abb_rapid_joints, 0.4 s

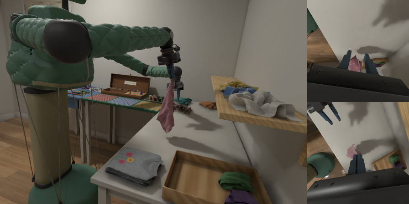R joints 82 30 -77 110 -106 87 1, 750 31 1131, 25 19 -95, 95 -25 20, 2. L joints 51 56 -58 110 -95 67 124, 741 229 960, 14 -51 -85, 96 -13 24, 39. Torso joints 751. Base. Camera 931 -849 1213, -29 92 -25, 94 32 8
T_ROB_R: MoveAbsJ [82.5,30.4,-77.2,110.2,-105.9,86.8,1.3], vmax, fine, tool0;
T_ROB_R: g_MoveTo 1.7;
T_ROB_L: MoveAbsJ [50.7,56.1,-57.5,110.4,-95.3,67.1,123.7], vmax, fine, tool0;
T_ROB_L: g_MoveTo 38.9;
Set_torso [750.8];
Set_base [0.0,0.0,0.0];

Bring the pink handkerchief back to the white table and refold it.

T_ROB_R: MoveAbsJ [82.2,30.8,-77.0,110.2,-104.4,85.6,-5.2], vmax, fine, tool0;
T_ROB_R: g_MoveTo 0.4;
T_ROB_L: MoveAbsJ [50.3,55.1,-57.7,109.0,-90.8,66.1,121.5], vmax, fine, tool0;
Set_torso [751.9];
